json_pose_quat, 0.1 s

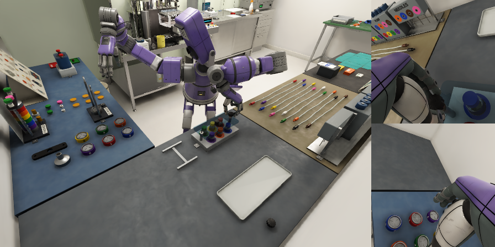R 402 -418 307, 0 0 -100, 100 0 0, 96, tips 15 -12 123, 21 106 124, 4 106 125, -13 107 122. L 420 145 103, 0 0 -100, -11 -99 0, 23, tips 15 -27 124, 24 -65 126, 6 -65 126, -10 -40 66. Base. Camera 1198 -40 672, -77 -4 -64, -7 100 1
{"right": {"position": [0.402, -0.418, 0.307], "rotation": [0.000, -0.707, -0.707, 0.000], "gripper": 0.096, "thumb": [0.015, -0.012, 0.123], "index": [0.021, 0.106, 0.124], "middle": [0.004, 0.106, 0.125], "ring": [-0.013, 0.107, 0.122]}, "left": {"position": [0.420, 0.145, 0.103], "rotation": [0.002, 0.998, -0.056, 0.000], "gripper": 0.023, "thumb": [0.015, -0.027, 0.124], "index": [0.024, -0.065, 0.126], "middle": [0.006, -0.065, 0.126], "ring": [-0.010, -0.040, 0.066]}, "base": [0.000, 0.000, 0.000]}

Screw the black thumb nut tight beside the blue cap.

{"left": {"position": [0.419, 0.145, 0.102], "rotation": [0.002, 0.989, -0.151, -0.001], "gripper": 0.007, "thumb": [0.016, -0.038, 0.121], "index": [0.023, -0.057, 0.124], "middle": [0.006, -0.060, 0.123], "ring": [-0.010, -0.040, 0.064]}}
